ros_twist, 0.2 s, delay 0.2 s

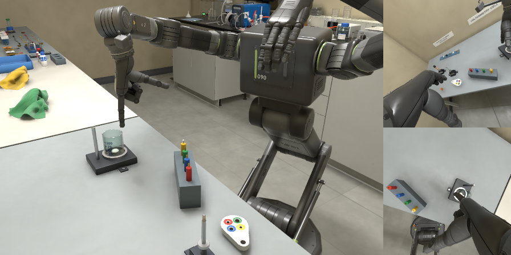R 578 -130 196, -61 42 -67, 56 -37 -74, 91, tips 37 -14 122, 27 144 97, 5 41 64, -9 37 60, -22 37 55. L 472 176 331, 0 0 -100, -100 0 0, 96, tips 15 12 123, 21 -106 124, 4 -106 125, -13 -107 122, -28 -104 102. Base. Camera 1158 480 504, -71 -57 -42, -62 78 -1

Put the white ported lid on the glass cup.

right_twist: {linear: {x: 0.021, y: 0.006, z: -0.011}, angular: {x: 0.00, y: 0.01, z: 0.00}}
right_gripper: {position: 0.091}
right_thumb: {thumb_x: 0.000, thumb_y: 0.000, thumb_z: 0.000}
right_index: {index_x: 0.000, index_y: -0.006, index_z: 0.007}
right_middle: {middle_x: 0.000, middle_y: 0.000, middle_z: 0.000}
right_ring: {ring_x: 0.000, ring_y: 0.000, ring_z: 0.000}
right_little: {little_x: 0.000, little_y: 0.000, little_z: 0.000}
left_twist: {linear: {x: 0.024, y: 0.006, z: -0.010}, angular: {x: -0.01, y: 0.02, z: 0.00}}
left_gripper: {position: 0.096}
left_thumb: {thumb_x: 0.000, thumb_y: 0.000, thumb_z: 0.000}
left_index: {index_x: 0.000, index_y: 0.000, index_z: 0.000}
left_middle: {middle_x: 0.000, middle_y: 0.000, middle_z: 0.000}
left_ring: {ring_x: 0.000, ring_y: 0.000, ring_z: 0.000}
left_little: {little_x: 0.000, little_y: 0.000, little_z: 0.000}
cmd_vel: {linear: {x: 0.224, y: 0.069}, angular: {z: 0.00}}
